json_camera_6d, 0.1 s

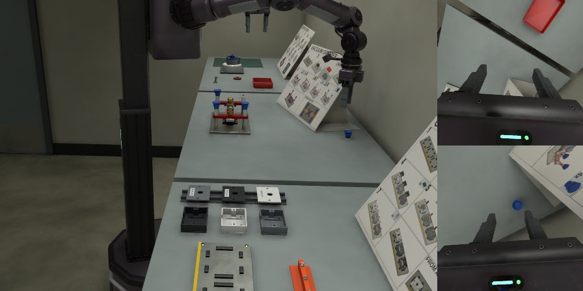R 446 -153 1554, -2 93 36, 48 -31 82, 50. L 179 -546 2091, -1 94 35, 92 -13 38, 80. Base. Camera 1390, 2 -93 -36
{"right": {"position": [0.446, -0.153, 1.554], "rotation": [-0.876, -0.194, 0.442, 0.482, -0.305, 0.821], "gripper": 0.050}, "left": {"position": [0.179, -0.546, 2.091], "rotation": [-0.402, -0.327, 0.855, 0.915, -0.135, 0.379], "gripper": 0.080}, "base": [0.000, 0.000, 0.000]}

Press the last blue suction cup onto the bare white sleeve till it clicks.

{"right": {"position": [0.463, -0.122, 1.575], "rotation": [-0.826, -0.216, 0.521, 0.564, -0.289, 0.774], "gripper": 0.050}, "left": {"position": [0.179, -0.546, 2.091], "rotation": [-0.403, -0.327, 0.855, 0.915, -0.134, 0.380], "gripper": 0.080}, "base": [0.000, 0.000, 0.000]}
